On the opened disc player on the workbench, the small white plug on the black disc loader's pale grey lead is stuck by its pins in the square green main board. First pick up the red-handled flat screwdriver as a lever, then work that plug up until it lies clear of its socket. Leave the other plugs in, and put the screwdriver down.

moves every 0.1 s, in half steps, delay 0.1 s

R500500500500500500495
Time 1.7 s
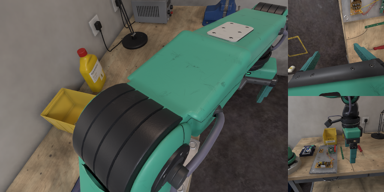C551 R546608328500600500407500536110

R489506514500490500500
R470514538500472500486
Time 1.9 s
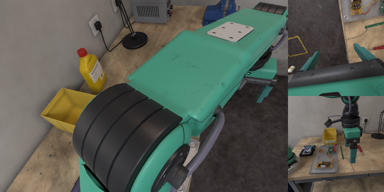C551 R546608328500600500407500536110

R444528571500448500500
R424538600500430500490
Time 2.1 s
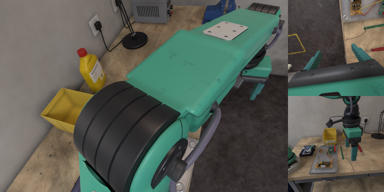C551 R543609331500600500404500528096

R410544618500416500500
R402546624500412500491
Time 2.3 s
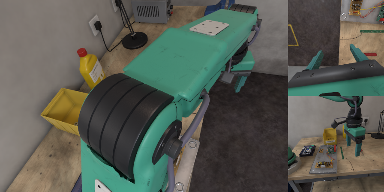C551 R537613340500600500400500507086

R400548627500410500500
R399550629500412500492
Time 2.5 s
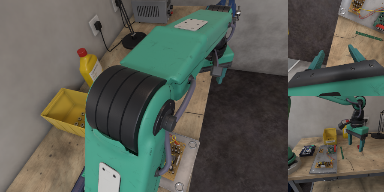C551 R529617350500600500402500481077

R401554629500414500500
R402560624501418498492
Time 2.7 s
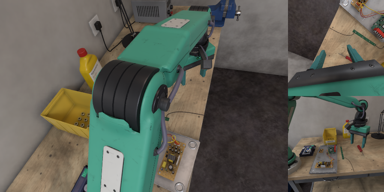C551 R520621361500600499410499457069

R407572618503422500500
R412586612503428500495
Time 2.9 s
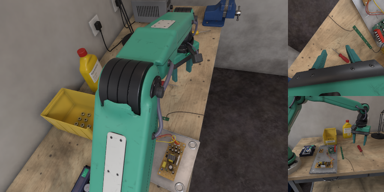C551 R512626371500600499422499437061

R421600603500436500500
R430610592500442500497
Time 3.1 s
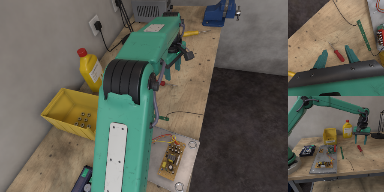C551 R505633381500600500437500422056

R442608577500452500500
R453596560503462500500
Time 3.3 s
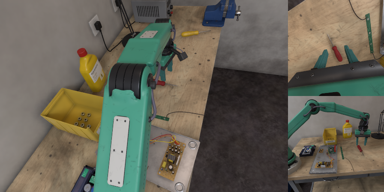C551 R499642388500600499451499413053

R471568541503476500500
R486538522
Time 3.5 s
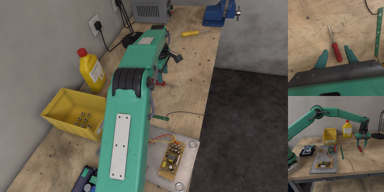C551 R495650393500600499460499408053

R495516509
R498504503
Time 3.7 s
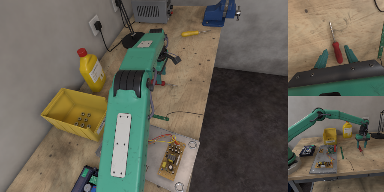C551 R494653395500600500463500407053

hold
hold
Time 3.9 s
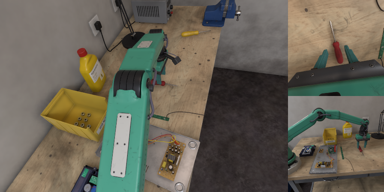C551 R494653395500600500463500407053

R500520500
R498542499500498500500
R500558497
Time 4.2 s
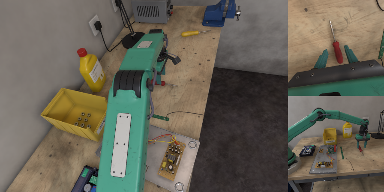C551 R494654395500600500463500407053

R498558499500496500500
R498540499
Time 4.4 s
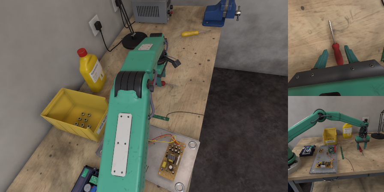C551 R494658395500600500464500407053

hold
R500506500
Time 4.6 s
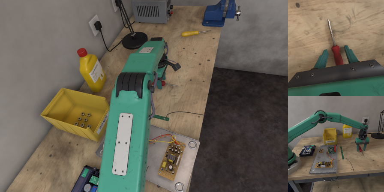C551 R494663395500600500465500406053

R500502500500500500460
R500502500500500500460
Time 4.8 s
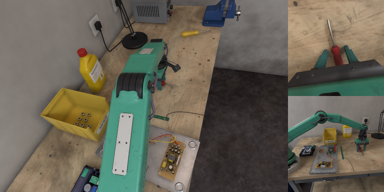C551 R494663395500600500465500406053

R500500500500500500460
R500500500500500500460
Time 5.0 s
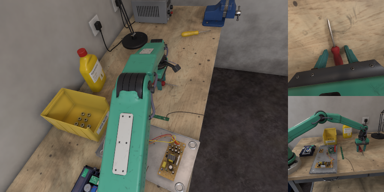C551 R494664394500600500465500406043

R500500500500500500477
hold
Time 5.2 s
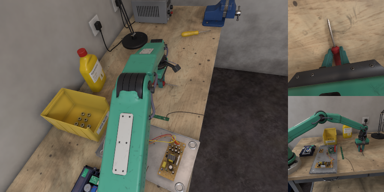C551 R494664395500600500465500406022

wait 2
R499468494500508500500
R496438486497518500500
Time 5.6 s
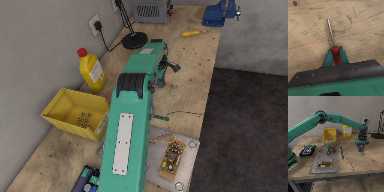C551 R494664394500600500465500406022

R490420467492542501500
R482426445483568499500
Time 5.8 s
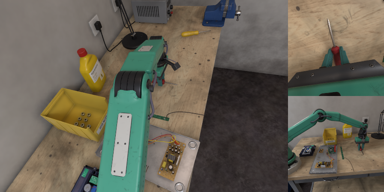C551 R493658393500600499459499409022

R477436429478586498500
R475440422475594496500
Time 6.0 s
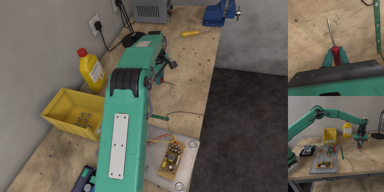C551 R492652389499600495442495419022

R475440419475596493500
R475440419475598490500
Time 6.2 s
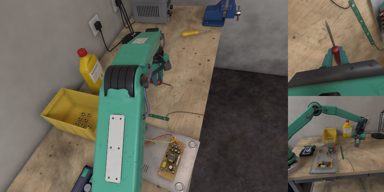C551 R490647382498599488422491438021

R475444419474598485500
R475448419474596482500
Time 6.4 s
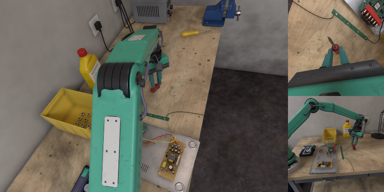C551 R488642375497598482408491463017

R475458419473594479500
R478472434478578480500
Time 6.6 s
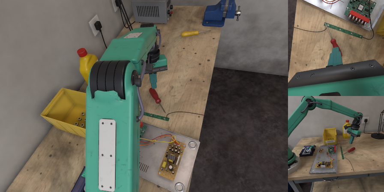C551 R485638369496597476401494490000

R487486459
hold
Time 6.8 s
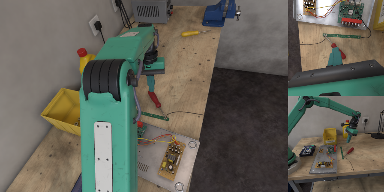C551 R484635363496596471401500513000

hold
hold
